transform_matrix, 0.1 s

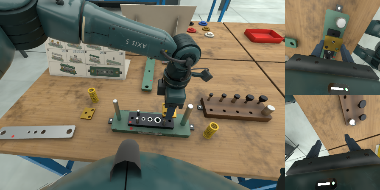R 270 -501 1042, 0 -1 -100, 95 -32 0, 76. L 366 -118 963, 0 1 -100, -98 18 0, 54. Base. Head -5 48. Camera 107 -7 1326, 67 -6 -74, -9 -100 0
right matrix: 0.323 0.946 -0.004 0.270 0.946 -0.323 -0.007 -0.501 -0.007 -0.001 -1.000 1.042; gripper: 0.076
left matrix: -0.177 -0.984 -0.001 0.366 -0.984 0.177 0.008 -0.118 -0.008 0.003 -1.000 0.963; gripper: 0.054
base: 0.000 0.000 0.000
head: -0.088 0.837

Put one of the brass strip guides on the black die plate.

right matrix: 0.323 0.946 -0.003 0.270 0.946 -0.323 -0.006 -0.500 -0.007 -0.001 -1.000 1.042
left matrix: -0.181 -0.984 0.001 0.364 -0.984 0.181 -0.001 -0.120 0.001 -0.001 -1.000 0.947; gripper: 0.044
